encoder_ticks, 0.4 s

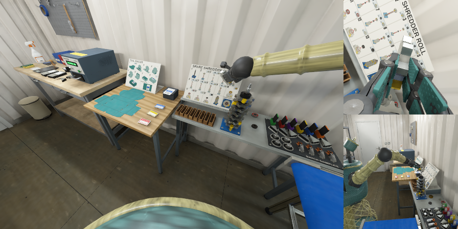R joints 144 42 38 115 54 51 51, 852 -262 339, 86 -12 -50, 24 -76 60, 18. Torso joints 556. Base. Camera 136 8 614, 76 8 -65, 11 -99 0
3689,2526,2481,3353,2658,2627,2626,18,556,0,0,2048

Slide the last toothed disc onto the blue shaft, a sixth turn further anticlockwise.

3777,2627,2391,3451,2400,2628,2507,0,556,0,0,2048
